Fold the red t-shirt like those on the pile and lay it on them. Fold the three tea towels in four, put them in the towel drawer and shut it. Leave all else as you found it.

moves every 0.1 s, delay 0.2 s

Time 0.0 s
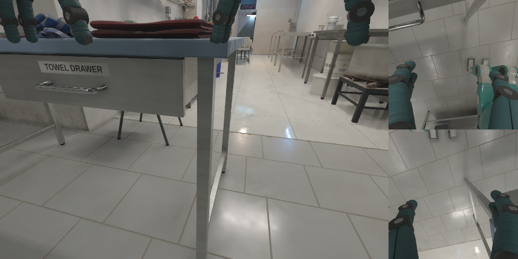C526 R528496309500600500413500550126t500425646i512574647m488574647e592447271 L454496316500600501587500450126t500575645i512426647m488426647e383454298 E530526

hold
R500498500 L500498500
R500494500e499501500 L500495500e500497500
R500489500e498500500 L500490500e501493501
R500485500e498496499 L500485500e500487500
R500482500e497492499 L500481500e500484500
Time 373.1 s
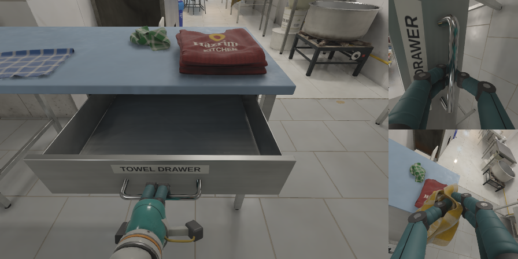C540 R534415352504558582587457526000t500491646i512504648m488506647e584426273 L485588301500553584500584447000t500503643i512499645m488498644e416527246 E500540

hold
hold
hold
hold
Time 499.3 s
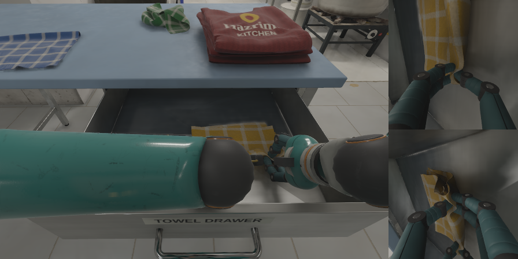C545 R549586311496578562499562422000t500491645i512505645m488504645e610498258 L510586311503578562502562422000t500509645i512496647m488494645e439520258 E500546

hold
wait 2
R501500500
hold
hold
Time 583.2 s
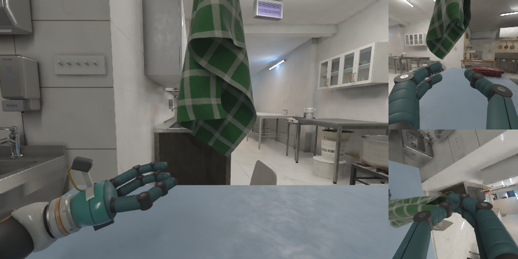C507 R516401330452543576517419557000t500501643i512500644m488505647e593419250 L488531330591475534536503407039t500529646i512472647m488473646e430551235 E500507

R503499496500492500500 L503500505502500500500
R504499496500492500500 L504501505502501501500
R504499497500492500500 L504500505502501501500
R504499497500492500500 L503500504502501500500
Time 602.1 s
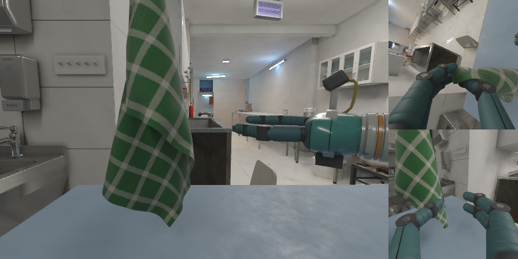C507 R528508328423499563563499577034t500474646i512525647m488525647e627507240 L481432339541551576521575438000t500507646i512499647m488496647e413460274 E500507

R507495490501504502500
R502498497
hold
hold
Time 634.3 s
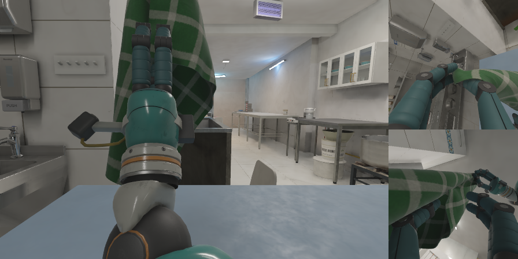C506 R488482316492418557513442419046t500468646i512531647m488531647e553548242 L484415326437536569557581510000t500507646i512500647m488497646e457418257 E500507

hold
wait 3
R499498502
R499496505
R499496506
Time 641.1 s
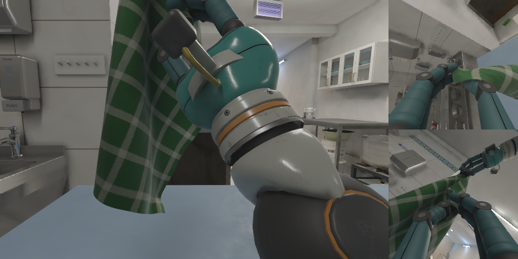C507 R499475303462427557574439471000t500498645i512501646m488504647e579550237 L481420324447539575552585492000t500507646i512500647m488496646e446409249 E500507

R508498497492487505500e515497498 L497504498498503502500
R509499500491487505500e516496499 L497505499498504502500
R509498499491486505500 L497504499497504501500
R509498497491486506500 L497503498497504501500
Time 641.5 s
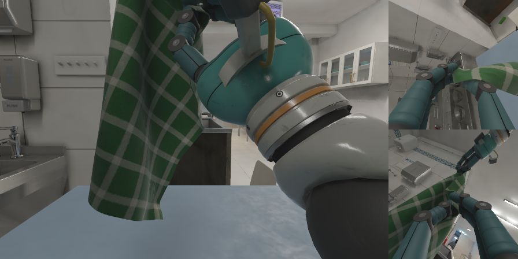C506 R502474302456431558582443494000t500499644i512502647m488505648e585549235 L480423323450541577549586486000t500507646i512500647m488496646e442409249 E500507

R509497497490486506500 L498504497497504502500
R510498499489487505500 L498505497497504502500
R510498500489487505500 L498505498498505501500
R510497500489487505500 L497505499497505501500
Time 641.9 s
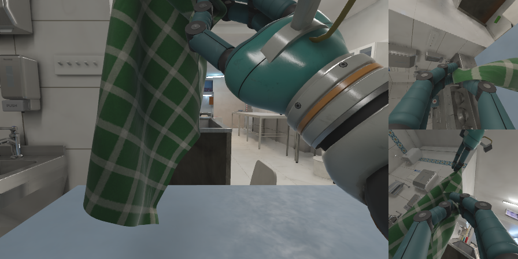C506 R506473301450436558585451520000t500499644i512502647m488505648e592547234 L479424322454543578546586480000t500507646i512500647m488496646e438409249 E500507

R509497500488487504500 L496504498497504502500
R510497501488487504500 L497504498497504502500
R510497502489488504500t500522486 L497504498497504501500
R509497502489488503500 L497505498497504501500
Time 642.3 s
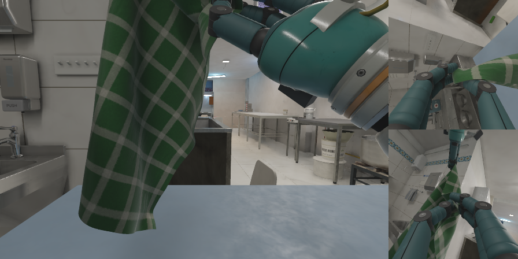C506 R510472301443443558582463544000t500500644i512502647m488504648e602541235 L478426321458545579542587473000t500507646i512500647m488496646e434410248 E500507

R509497502489489502500 L497505498497505502500
R509497502489489502500 L497504498497505502500
R509496502490490502500 L498504497498504502500
R509496503490490501500 L497504497498504501500
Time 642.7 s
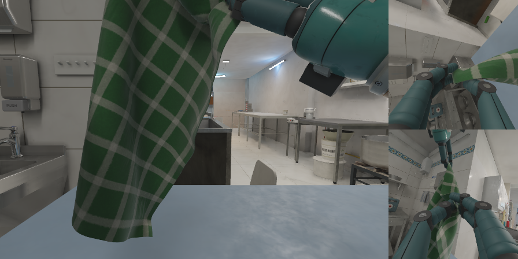C507 R515471302435450557574475563000t500500644i512502647m488504648e612533236 L477429321463547580538586467000t500507646i512500647m488496646e430410248 E500507

R509496503490491499500 L497505498497505501500
R509495503492492499500e522470500 L497505498497505502500
R508496503493492498500 L497505498497504502500
R508497503493493497500 L497505498497504502500
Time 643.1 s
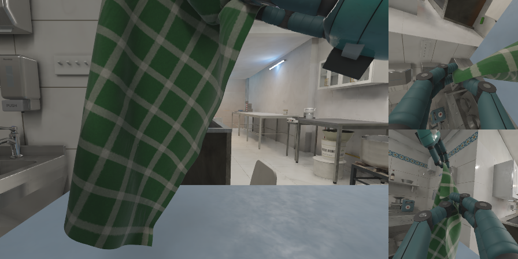C507 R519469303427458554564486576000t500500644i512502647m488506649e621523236 L476431319467549581533586461000t500507646i512500647m488496646e426411247 E500507

R508496503494494496500 L497504498497504501500
R507495503495494495500 L498504498497504501500
R507495504496495494500 L498504498497504502500
R507495504497496493500 L497504498497505502500
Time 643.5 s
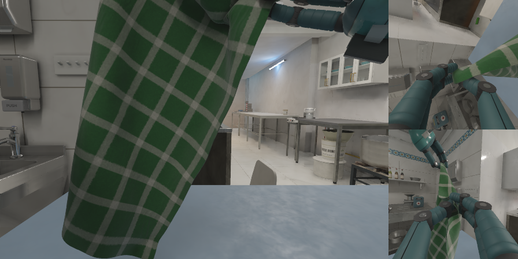C507 R522467304420466550555491583000t500500644i512502647m488506649e628511235 L474433319471552580529585455000t500507646i512500647m488496646e422412247 E500507

R507494503498497493500 L497504498498505501500
R506494503499497492500 L497505498498504501500
R507494503500498491500e506477498 L497505498497504502500
R507494503501498490500e505479498 L497504498497504502500
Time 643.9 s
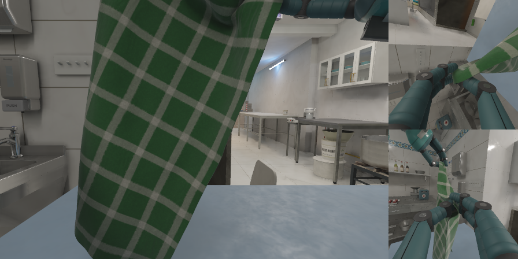C506 R525465305414476546549489586000t500500644i512502647m488506649e633499234 L473435318476554580523584451000t500507646i512500647m488496646e419413247 E500507

R506493504502499489500e504479499 L498504498498504501500
R506493504502499489500 L498503498498504501500
R506493503503500489500 L497503498497504502500
R506493503504500488500 L497504499497503502500
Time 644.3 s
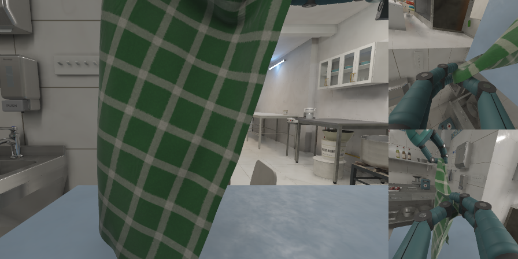C507 R528462307411489544545480587000t500500644i512501647m488506649e635489234 L472437317479557580518582446000t500507646i512500647m488496646e415414246 E500507

R505492503504500487500 L498504499498503501500
R505492504504500487500 L498504498498504501500
R504491503505500487500 L498504498498504501500
R504491503506500487500 L498503498498503501500
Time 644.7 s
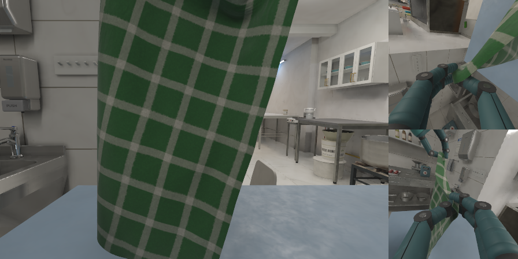C507 R530459308410503543540467586000t500500644i512501646m488506649e636479233 L471438316482559579514581443000t500507646i512500647m488496646e413415246 E500507

R505491504506500487500 L498503499498503501500
R505490504506501486500 L498503499498503501500
R504490504506501486500 L498503499498503501500
R504490504506501486500 L498502498498503501500
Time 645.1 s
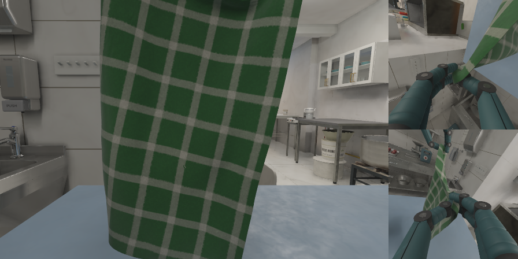C506 R533455309412517544532453582000t500500644i512501646m488507649e635471234 L471440316485561578509579440000t500507646i512500647m488496646e410416245 E500507

R504490503506501486500 L498503498498503501500
R504489503505501487500 L498503499499503501500
R503489504505500487500 L499502499499502501500
R503489505506500486500 L499502499498502501500
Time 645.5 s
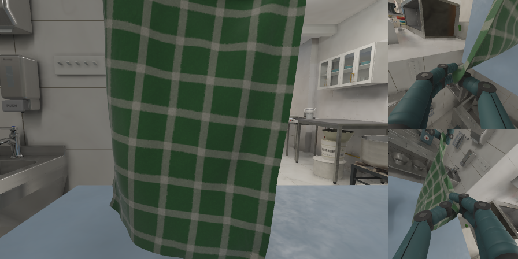C507 R534451311418531548522440577000t500500644i512500646m488507649e633464236 L470441315487563577505578437000t500507646i512500647m488496646e408417245 E500507

R503488504505501486500 L499502499498502501500
R502488504504501487500 L498502500499502501500
R502488504504500488500 L498502499499502501500
R502489504504500489500
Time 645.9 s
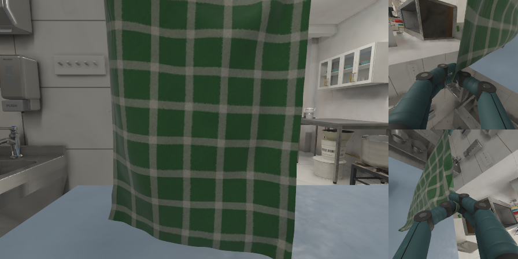C506 R536446313427545551507431572000t500500644i512500646m488507649e628457241 L469442314489564576501576435000t500507646i512500647m488496647e407418245 E500507

R501493502502500493500 L500501500
hold
R501500500 L500500500
hold
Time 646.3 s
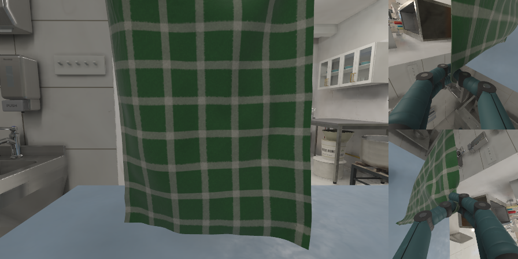C507 R537443314432551552500428569000t500501644i512500646m488507649e626454244 L469443314490565575501576435000t500507646i512500647m488496647e407418245 E500507

hold
hold
R500500501
L499499499
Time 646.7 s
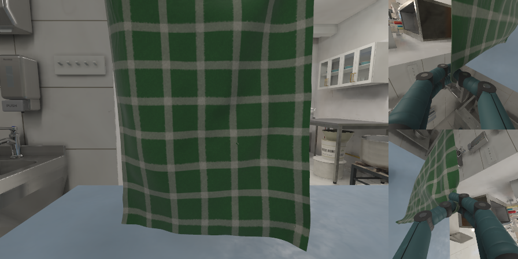C506 R537443314432551552500428569000t500501644i512500646m488507649e626454244 L469443314489565575501576435000t500507646i512500647m488496647e406418245 E500507

hold
R499500500
hold
hold
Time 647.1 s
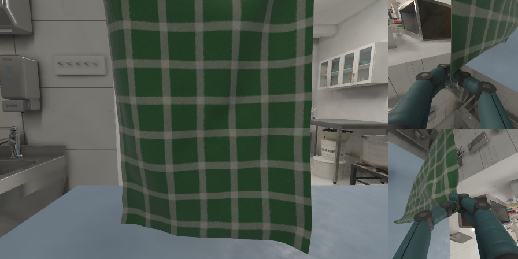C506 R537443314432551552500428569000t500501644i512500646m488507649e626454244 L469442314489565575501576435000t500507646i512500647m488496647e406418244 E500507

hold
hold
hold
hold
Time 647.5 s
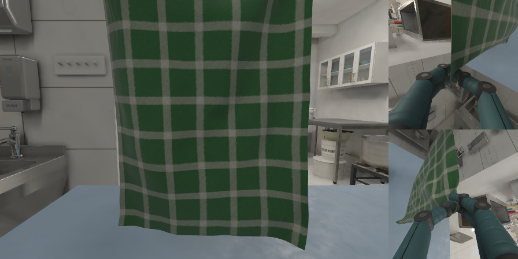C507 R537443314431551552500428569000t500501644i512500646m488507649e626454244 L469442314489565575501576435000t500507646i512500647m488496647e406418244 E500507

hold
hold
hold
hold
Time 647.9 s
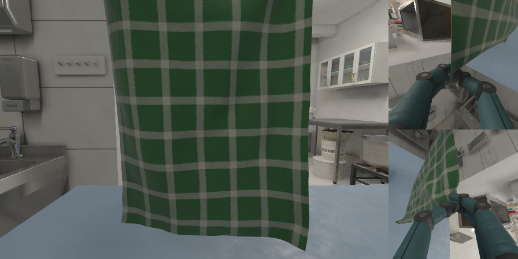C507 R537443314431551552500428569000t500501644i512500646m488507649e626454244 L469442314489565575501576435000t500507646i512500647m488496647e406418244 E500507

hold
hold
hold
hold
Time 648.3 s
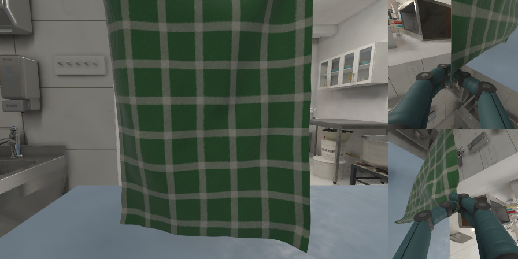C506 R537443314431551552500428569000t500501644i512500646m488507649e626454244 L469442314489565575501576435000t500507646i512500647m488496647e406418244 E500507

hold
B496500500
B486500500
B472500500
B458500501
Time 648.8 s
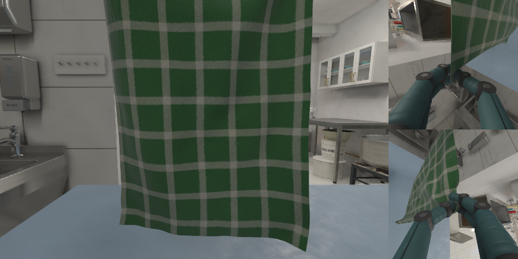C507 R537443314431551552500428570000t500501644i512500646m488507649e626454244 L469443314489565575501576435000t500507646i512500647m488496647e406418244 E500507

B448500501
B443500500
B442500500
B445500501
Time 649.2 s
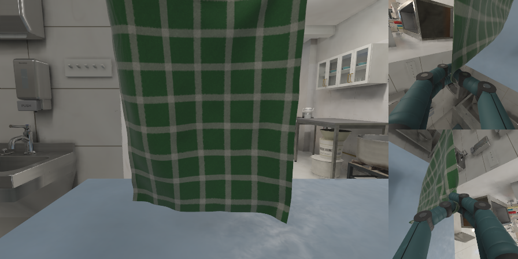C506 R537442314431551552500428569000t500501644i512500646m488507649e626454248 L469442314489565575501576435000t500507646i512500647m488496647e406418248 E500507

B452500501
B461500500
B475500500
B490500500
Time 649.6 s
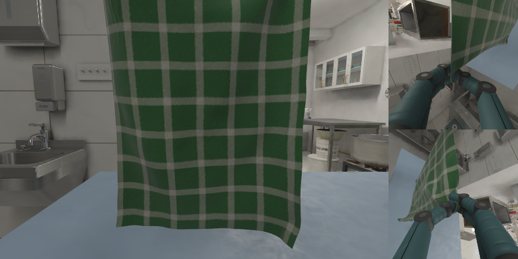C506 R537443314431550553500428569000t500501644i512500646m488507649e626454245 L469442314489565576501576435000t500507646i512500647m488496647e406418245 E500507

hold
hold
hold
hold
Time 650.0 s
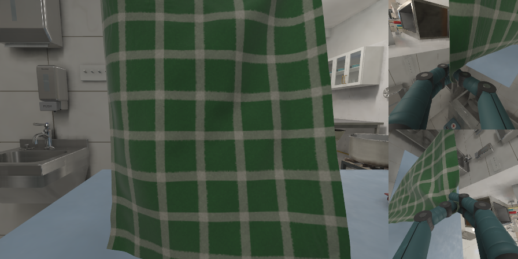C507 R537443314432551552500428570000t500501644i512500646m488507649e626454244 L469443314489565575501576435000t500507646i512500647m488496647e406418244 E500507

hold
hold
hold
hold
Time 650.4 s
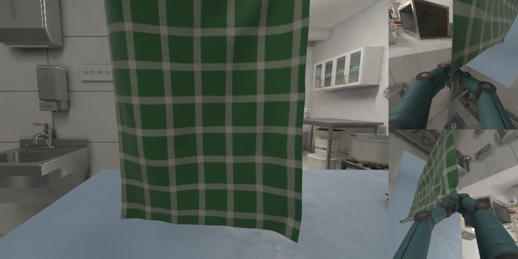C506 R537443314431551552500428569000t500501644i512500646m488507649e626454245 L469442314489565576501576435000t500507646i512500647m488496647e406418245 E500507

hold
R500500499 L500500499
hold
hold
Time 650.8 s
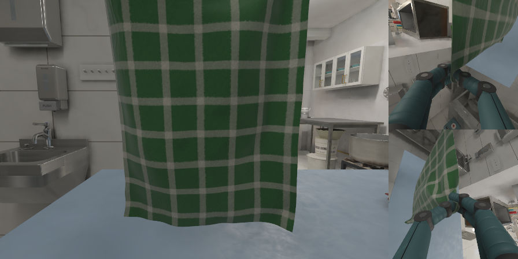C506 R537443314431551552500428569000t500501644i512500646m488507649e626454245 L469442314489565575501576435000t500507646i512500647m488496647e406418245 E500507

hold
hold
hold
E500513
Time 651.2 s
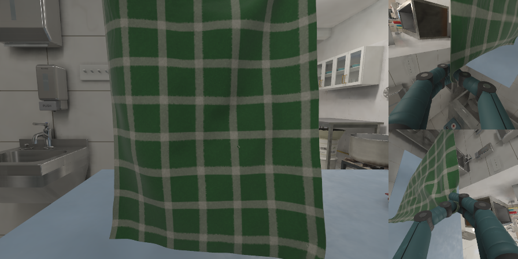C507 R537443314431551552500428569000t500501644i512500646m488507649e626454244 L469443314489565575501576435000t500507646i512500647m488496647e406418244 E500507

E500539
E500570
E500590
E500590
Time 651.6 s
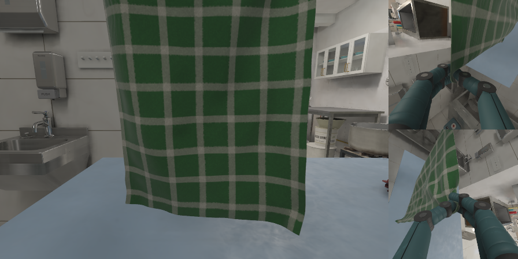C512 R537440314431551552500428569000t500501644i512500646m488507649e626452244 L469440314489565575501576435000t500507646i512500647m488496647e406416244 E500512

E500569
hold
hold
hold
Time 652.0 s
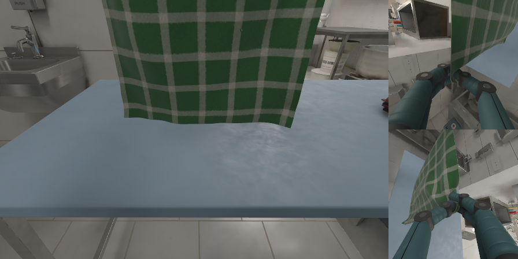C532 R537430316431551552500428569000t500501644i512500646m488507649e626442246 L469430315489565575501576435000t500507646i512500647m488496647e406406246 E500532

hold
hold
hold
hold
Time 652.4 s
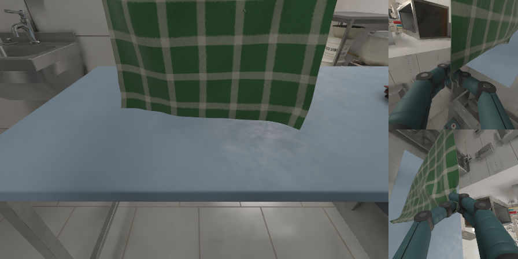C534 R537430316431551552500428569000t500501644i512500646m488507649e626441246 L469429316489565575501576435000t500507646i512500647m488496647e406405246 E500534

hold
hold
hold
hold
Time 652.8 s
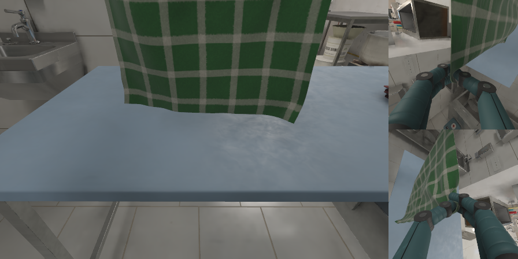C534 R537430316431551552500428569000t500501644i512500646m488507649e626441246 L469429316489565575501576435000t500507646i512500647m488496647e406405246 E500534

hold
hold
hold
hold
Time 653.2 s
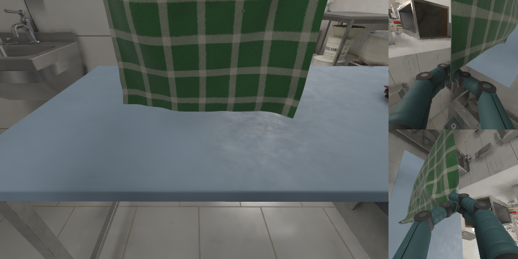C534 R537430316431551552500428569000t500501644i512500646m488507649e626441246 L469429316489565575501576435000t500507646i512500647m488496647e406405246 E500534

hold
hold
hold
hold
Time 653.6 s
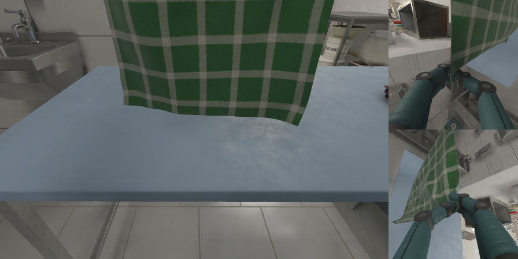C534 R537430316431551552500428569000t500501644i512500646m488507649e626441246 L469429316489565575501576435000t500507646i512500647m488496647e406405246 E500534

hold
hold
hold
hold
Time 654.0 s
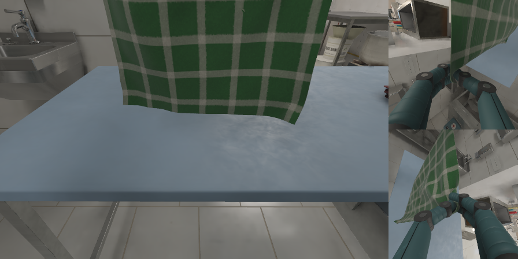C534 R537430316431551552500428569000t500501644i512500646m488507649e626441246 L469429316489565575501576435000t500507646i512500647m488496647e406405246 E500534

hold
hold
hold
R499498490 L499498490500501499500
R499502483499501499500 L498502483498501499500
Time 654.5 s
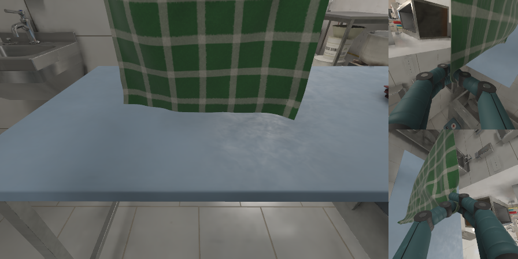C534 R537430316431551552500428569000t500501644i512500646m488507649e626441246 L469429316489565575501576435000t500507646i512500647m488496647e406405246 E500534

R499507481 L498507482497502499500
R498512484498501499500 L498511484496502498500
R498512486497501499500 L498512486496502498500
R498511486497500499500 L498512486496502499500
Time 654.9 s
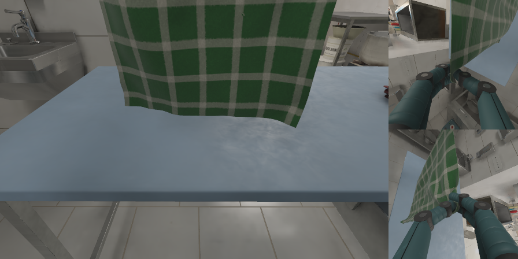C534 R536432309432552553500429570000t500501644i512500646m488507649e628440243 L468431309492567574501574433000t500507646i512500647m488495647e403405244 E500534

R499511485498500498500 L498511485496501499500
R499511484498501498500 L498510485496501498500
R499511485498501499500 L498511485496502498500
R498511485497501499500 L498512485496502498500
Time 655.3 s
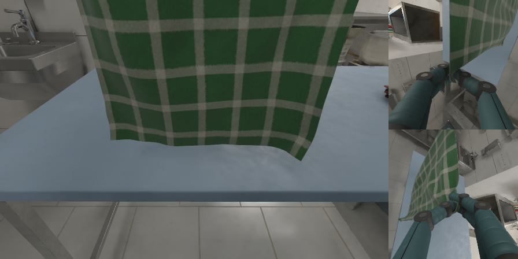C534 R535437303434555551499432573000t500501644i512500646m488507649e630440239 L467436303495571570501570429000t500507646i512500647m488495647e400407242 E500534

R498512485 L498512485496502499500
R499511485498500499500 L498511486497502499500
R500513488497500499500 L499513489497501498500e493502494
R500515491497501499500 L500515491497501498500
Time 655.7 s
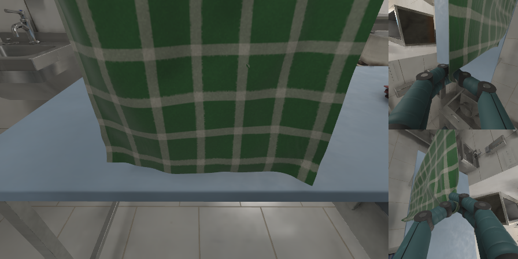C534 R535442296435557550500434575000t500501644i512500646m488507649e632440235 L466442296499575566500566425000t500507646i512500647m488495647e396409240 E500534

R500516493498501499500 L500516492497502498500
R500515493498501499500 L499516493498502498500
R500515492498501498500 L499515493498502498500
R500516492498500498500 L500515492498502498500
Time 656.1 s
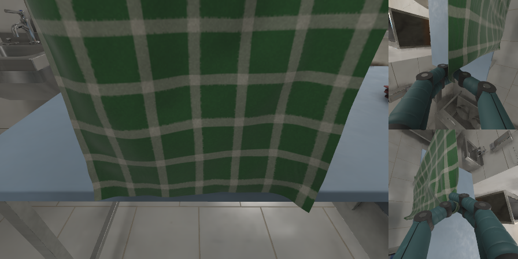C534 R535448292437560549500437577000t500501644i512500646m488507649e633440232 L466449292503578563500563422000t500507646i512500647m488495647e393410238 E500534

R500516492498501499500 L500515492498501498500
R500516492498501499500 L500516493497501498500
R500515492498501499500 L500515493497502497500
R500514495498501499500 L499515494498502498500
